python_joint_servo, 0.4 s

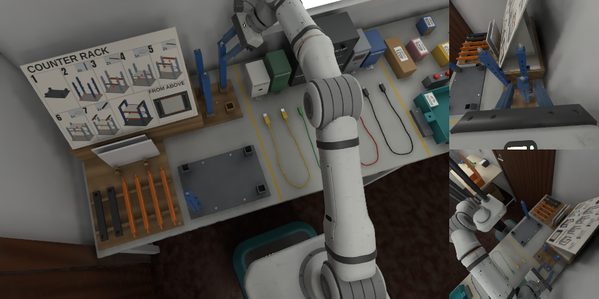R joints 10 57 55 46 79 70, 774 34 1052, 5 71 -71, 100 -7 0, 44. Torso joints 553. Camera 206 235 1894, 30 -10 -95, -35 -94 -1
arm.servo_j([0.174, 0.987, 0.961, 0.801, 1.374, 1.228])
arm.gripper.move(0.044)
torso.move(0.553)

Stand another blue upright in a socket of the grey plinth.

arm.servo_j([0.144, 1.001, 0.992, 0.816, 1.324, 1.214])
